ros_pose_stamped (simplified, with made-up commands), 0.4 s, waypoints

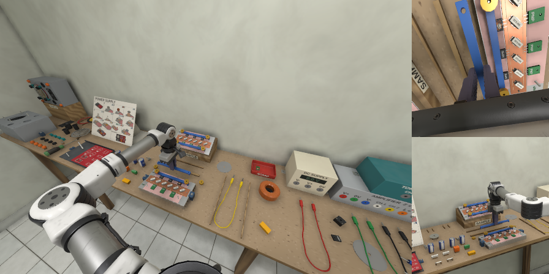R 772 19 86, 1 1 -100, -80 60 0, 13. Base. Camera 255 -23 635, 78 -20 -59, -25 -97 0
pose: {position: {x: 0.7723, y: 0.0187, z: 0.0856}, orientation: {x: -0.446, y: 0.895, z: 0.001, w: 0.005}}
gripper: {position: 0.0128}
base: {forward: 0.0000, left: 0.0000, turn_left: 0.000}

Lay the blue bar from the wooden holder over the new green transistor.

pose: {position: {x: 0.7007, y: 0.0663, z: 0.0948}, orientation: {x: -0.445, y: 0.895, z: 0.001, w: 0.003}}
gripper: {position: 0.0001}
base: {forward: 0.0000, left: 0.0001, turn_left: 0.000}
